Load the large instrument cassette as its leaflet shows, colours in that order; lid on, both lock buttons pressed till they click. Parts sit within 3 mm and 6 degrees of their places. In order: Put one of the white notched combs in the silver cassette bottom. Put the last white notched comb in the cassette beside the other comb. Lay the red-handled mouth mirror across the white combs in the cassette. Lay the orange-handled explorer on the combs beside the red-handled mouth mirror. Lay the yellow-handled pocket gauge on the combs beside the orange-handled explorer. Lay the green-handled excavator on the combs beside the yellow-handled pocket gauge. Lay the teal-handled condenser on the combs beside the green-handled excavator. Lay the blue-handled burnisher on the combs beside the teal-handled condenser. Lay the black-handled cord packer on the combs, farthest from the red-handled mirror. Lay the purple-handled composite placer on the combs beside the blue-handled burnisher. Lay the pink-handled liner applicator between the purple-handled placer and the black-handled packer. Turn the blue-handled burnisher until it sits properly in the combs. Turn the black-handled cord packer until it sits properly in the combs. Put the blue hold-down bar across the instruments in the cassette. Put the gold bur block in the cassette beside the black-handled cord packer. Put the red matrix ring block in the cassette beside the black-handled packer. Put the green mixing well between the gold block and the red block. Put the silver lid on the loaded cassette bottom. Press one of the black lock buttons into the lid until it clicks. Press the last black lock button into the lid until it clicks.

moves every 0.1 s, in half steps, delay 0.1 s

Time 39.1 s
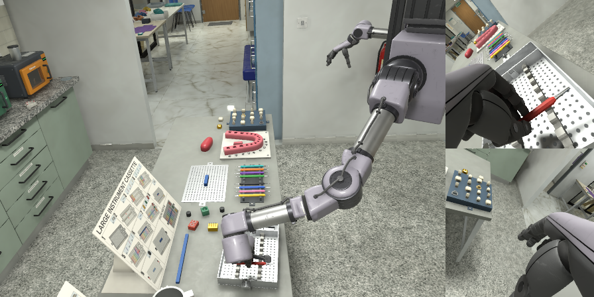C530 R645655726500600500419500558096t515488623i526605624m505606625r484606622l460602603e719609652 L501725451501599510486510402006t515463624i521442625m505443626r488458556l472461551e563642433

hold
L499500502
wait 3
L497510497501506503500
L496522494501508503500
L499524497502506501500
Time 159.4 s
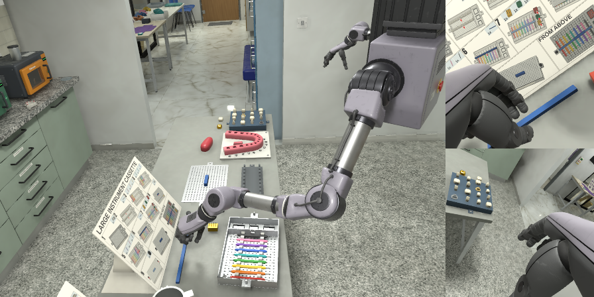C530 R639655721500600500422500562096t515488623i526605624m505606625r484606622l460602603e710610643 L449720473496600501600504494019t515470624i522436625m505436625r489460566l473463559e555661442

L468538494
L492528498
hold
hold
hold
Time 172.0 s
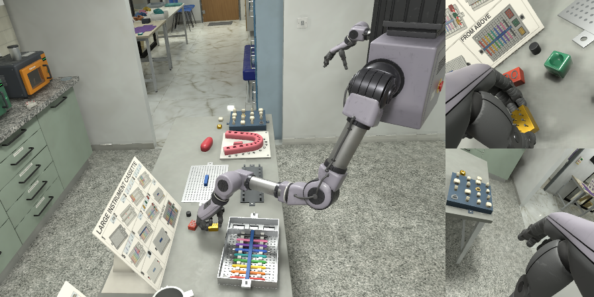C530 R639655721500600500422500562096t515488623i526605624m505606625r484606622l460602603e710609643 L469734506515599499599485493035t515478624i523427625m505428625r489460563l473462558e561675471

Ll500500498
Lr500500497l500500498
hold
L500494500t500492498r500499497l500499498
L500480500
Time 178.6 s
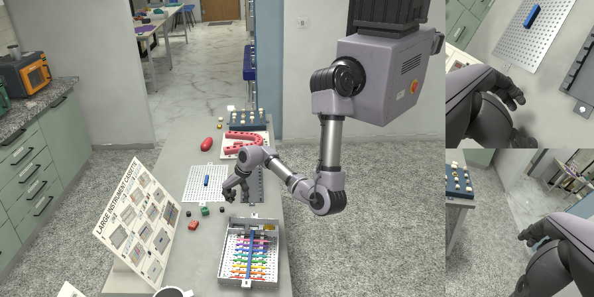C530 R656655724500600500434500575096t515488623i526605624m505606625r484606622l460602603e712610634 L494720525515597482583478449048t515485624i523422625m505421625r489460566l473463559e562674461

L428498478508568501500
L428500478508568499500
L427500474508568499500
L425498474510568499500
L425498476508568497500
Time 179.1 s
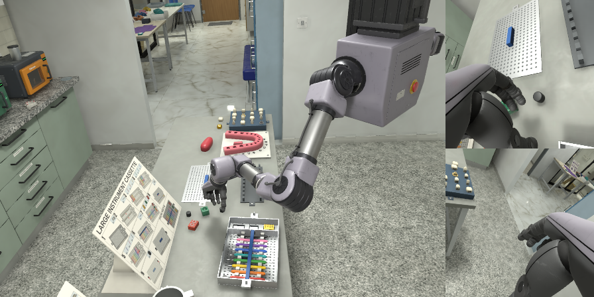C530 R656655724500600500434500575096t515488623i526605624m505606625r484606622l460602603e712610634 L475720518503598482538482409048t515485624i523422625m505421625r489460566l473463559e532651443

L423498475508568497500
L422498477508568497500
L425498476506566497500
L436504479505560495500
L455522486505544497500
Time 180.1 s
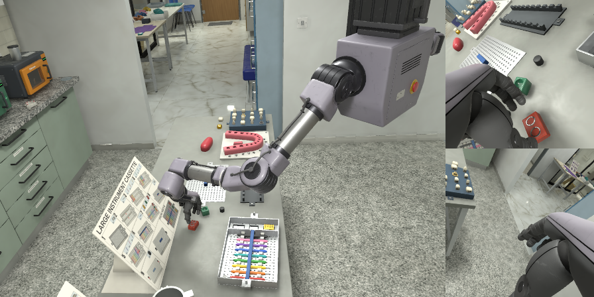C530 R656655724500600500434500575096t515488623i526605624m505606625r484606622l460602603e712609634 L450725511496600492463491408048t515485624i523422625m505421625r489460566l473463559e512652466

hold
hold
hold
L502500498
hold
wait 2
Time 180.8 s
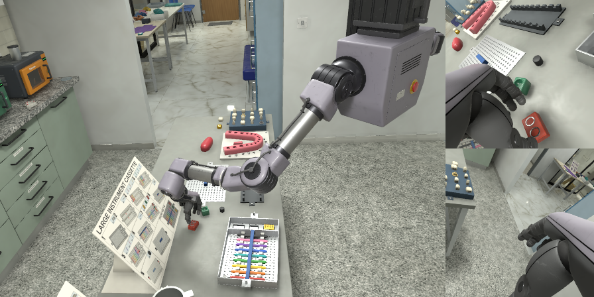C530 R656655724500600500434500575096t515488623i526605624m505606625r484606622l460602603e712609634 L450725511496600491463490408048t515485624i523422625m505421625r489460566l473463559e512652466

L498516498
L498530498500498500500
L500536500
L498530498
L498526498
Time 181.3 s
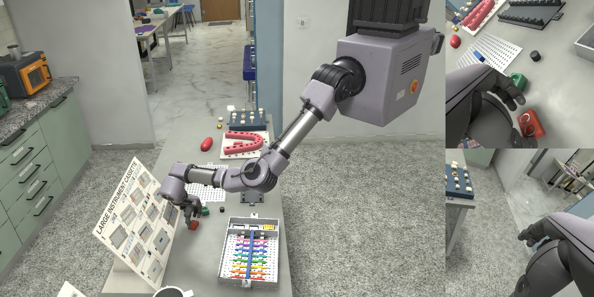C530 R656655724500600500434500575096t515488623i526605624m505606625r484606622l460602603e712610634 L450730511497600491464491407048t515485624i523422625m505421625r489460566l473463559e512654470

L498518500
L500512500
hold
L500500500
Lt500498500i500502500m500501500
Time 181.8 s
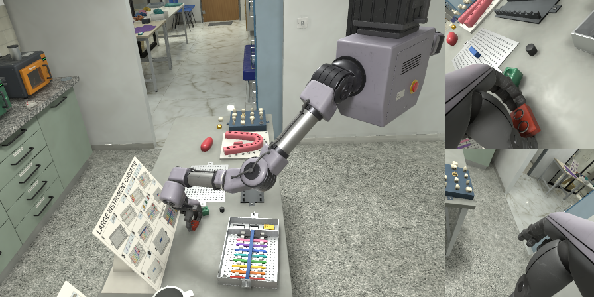C530 R656655724500600500434500575096t515488623i526605624m505606625r484606622l460602603e712609634 L450734510496600491464491407048t515485624i523422625m505421625r489460566l473463559e512655473

Lt500495500i500505500m500504500
hold
Lt500496500i500505500m500504500
Lt500496500i500505500m500504500
Lm500504500
Lt500501500i500499500m500504500
Lt501497500i500501500m500501500
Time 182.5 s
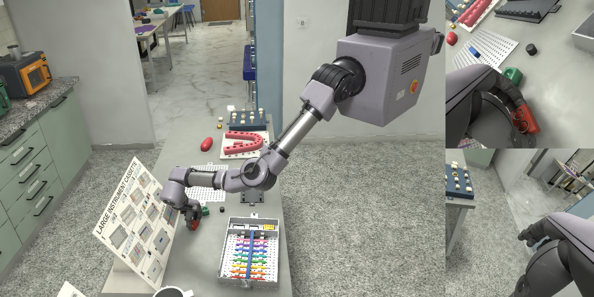C530 R656655724500600500434500575096t515488623i526605624m505606625r484606622l460602603e712610634 L450734510496600491464490407038t515481624i523428625m505428625r489460566l473463559e512656473

Lt501492498i500503499m500501499r500499498l500499499
Lt501489498i500505499m500502499r500500497l500500497
Li500505499m500504499
Lt500492499r500500497l500500498
Li500506499r500500497l500500498
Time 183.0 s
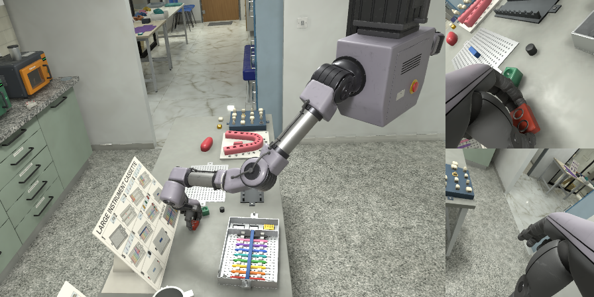C530 R656655724500600500434500575096t515488623i526605624m505606625r484606622l460602603e712610634 L450734510496600491464490407036t515479624i523428625m505427625r489460563l473463556e512656473

Ll500500498
Lr500500497l500500498
L500498500
L500486500i500505499r500499497l500499498
L500468500
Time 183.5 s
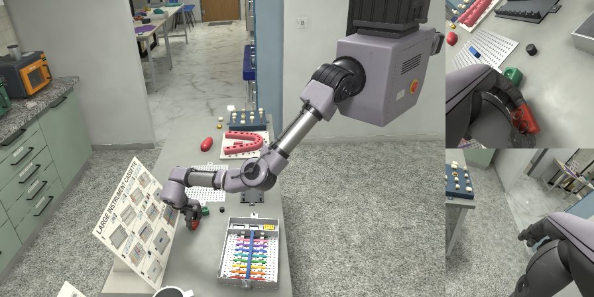C530 R656655724500600500434500575096t515488623i526605624m505606625r484606622l460602603e712610634 L450734510496600491464490407036t514479624i523428625m505428625r489460559l473462554e512655473

L500442498
L506424499498506500500t501491499r500499499l500499499
L533432494496530501500
L564458491496554501500
L583484487496568501500r500499499l500499499
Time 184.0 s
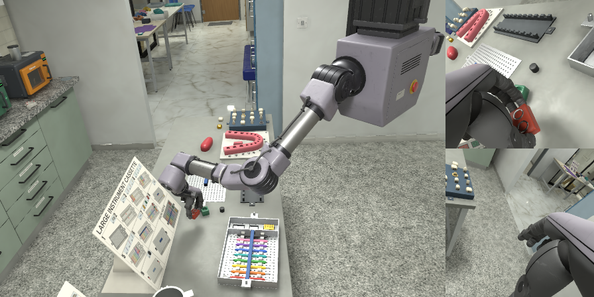C530 R656655724500600500434500575096t515488623i526605624m505606625r484606622l460602603e712609634 L454719510493599490451488414036t514479624i523428625m505428625r488458556l472461552e512649462

L585494485495572503500
L587500486495572503500
L585502483495572503500
L587502484495574505500
L587502484497574506500
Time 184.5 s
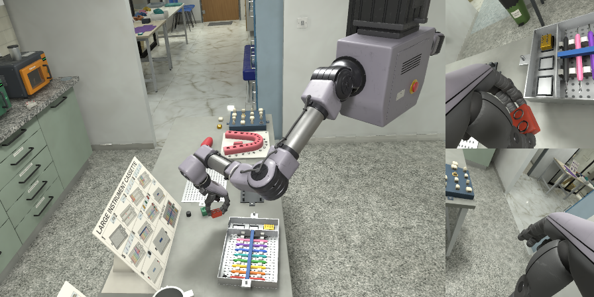C530 R656655724500600500434500575096t515488623i526605624m505606625r484606622l460602603e712610634 L476718506483598493410482461036t514479624i523428625m505428625r488457556l472460551e517646451

L583504485497570506500
L577510486499566506500
L554528489499548504500
L529542494500526500500
L512532500
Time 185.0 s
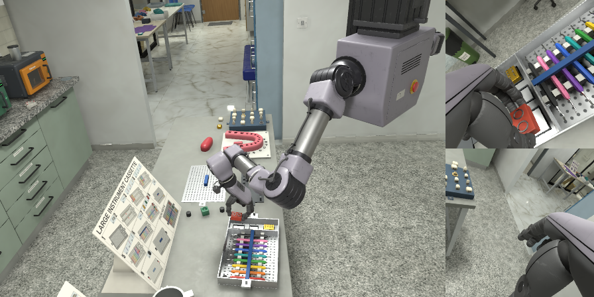C530 R656655724500600500434500575096t515488623i526605624m505606625r484606622l460602603e712609634 L494722503476597503404476512036t514479624i523428625m505428625r488457556l472460551e527649445

hold
hold
hold
L498512500504500501500
L496524497508500499500
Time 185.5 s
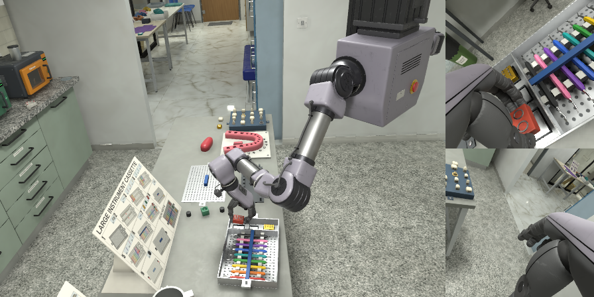C530 R656655724500600500434500575096t515488623i526605624m505606625r484606622l460602603e712609634 L495724503477597504404476514036t514479624i523428625m505428625r488457556l472460551e531655448

L499528496512500498500
L501528496514500498500
L500524498510500499500
L500520500
L500510500500500500500
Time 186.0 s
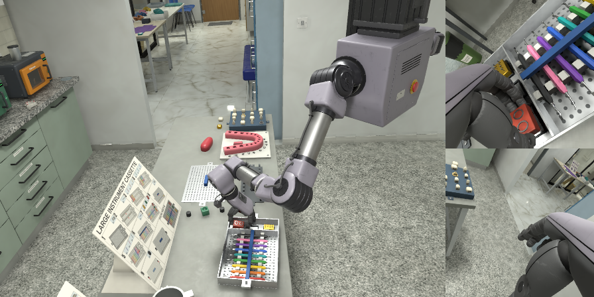C530 R656655724500600500434500575096t515488623i526605624m505606625r484606622l460602603e712610634 L494731503478597513404476512036t514479624i523428625m505428625r488457556l472460551e533654446

L499502496496500501500
hold
hold
hold
L500504498t501495500i500502500m500502500
L502504498t500501500i500501500m500501500
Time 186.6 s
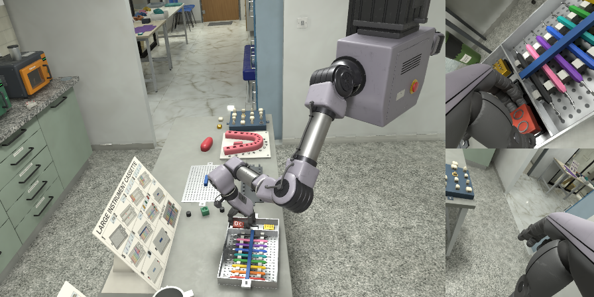C530 R656655724500600500434500575096t515488623i526605624m505606625r484606622l460602603e712610634 L494732502478597512404476512036t514480624i523429625m505428625r488457556l472460551e533656447

Li500499500m500499500
L504504499
L502502498t500500499i500498500m500497500
L502500498i500498500
L502488498t500501500i500497500m500495501
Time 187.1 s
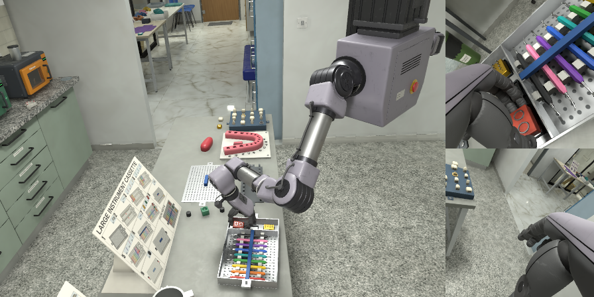C530 R656655724500600500434500575096t515488623i526605624m505606625r484606622l460602603e712610634 L495732502478597512404476512039t514482625i523428625m505429624r488457556l472460551e534656447

L500472500
L496448501500496500500m500499500
L491434507500486498500t501497500i500501500m500501500r500503510l501502509
L477450519499464494500t501496500i500501500m500501500l501502508
L463478531497442492500t501492499i500503500m500502500r500501507l500501505
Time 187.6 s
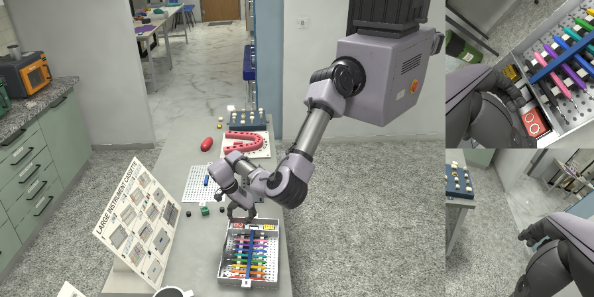C530 R656655724500600500434500575096t515488623i526605624m505606625r484606622l460602603e712609634 L494723503477597510403476508043t514483624i523425625m505425625r488458557l473461553e526644442

L456494538499430490500t500499500i500501500r500500503l500500502
L453498536499426490500t500497499i500501500r500500501
L451498536501426490500t500502500
L455500536503428492500
L455500536503426492500m500500501
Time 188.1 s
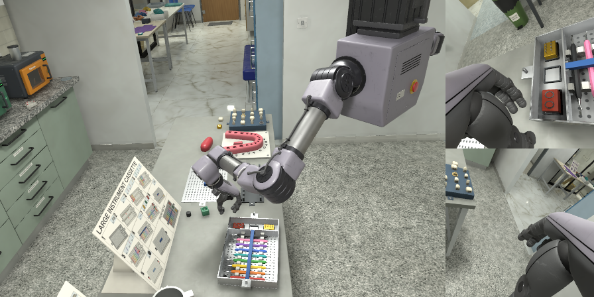C530 R656655724500600500434500575096t515488623i526605624m505606625r484606622l460602603e712609634 L483720511484599497414484452036t515478624i523427625m505427625r489460566l473462559e520645447

L455500534505428493500
L453500536507426493500
L453500534507428495500
L453500534507426495500
L455500532508428497500
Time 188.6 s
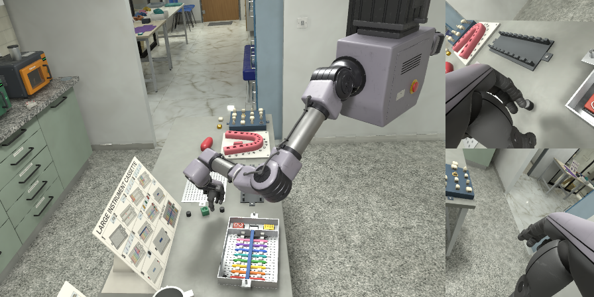C530 R656655724500600500434500575096t515488623i526605624m505606625r484606622l460602603e712609634 L472720520495600493462492408037t515479624i523427625m505426626r489460566l473462559e519647450

L455502532508428499500
L459506531508434499500
L470518524508452501500
L480530515506468503500
L491526507502484502500
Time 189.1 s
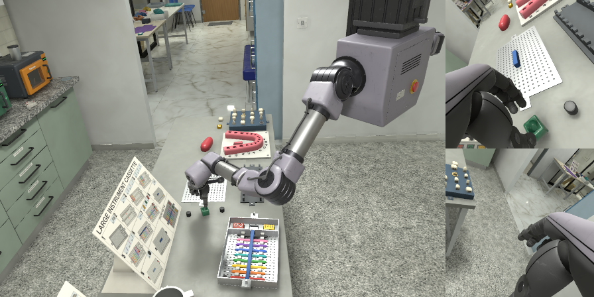C530 R656655724500600500434500575096t515488623i526605624m505606625r484606622l460602603e712609634 L461721528501600499519499402037t515479624i523427625m505427626r489460566l473462559e523653453

hold
L500502498
hold
L502502500
L502512500500496500500
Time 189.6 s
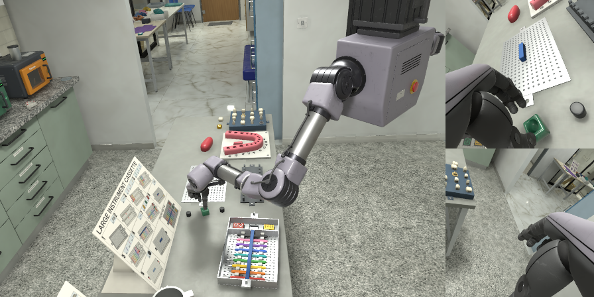C530 R656655724500600500434500575096t515488623i526605624m505606625r484606622l460602603e712609634 L460724529500600500526500403037t515479624i523427625m505427626r489460566l473462559e525656455

L504522499500492500500
L504528499500492500500
L502528500500494502500
L500522500
L502518500
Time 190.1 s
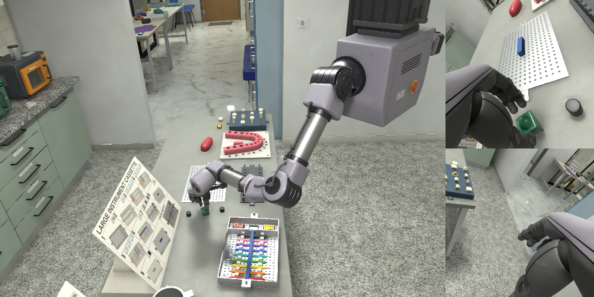C530 R656655724500600500434500575096t515488623i526605624m505606625r484606622l460602603e712610634 L460729529500600500531500405037t515479624i523427625m505427626r489460566l473462559e528660458

L500508500
hold
hold
Lt500498500i500502500m500504499
Lt500496500i500504500m500506499
Lm500505500
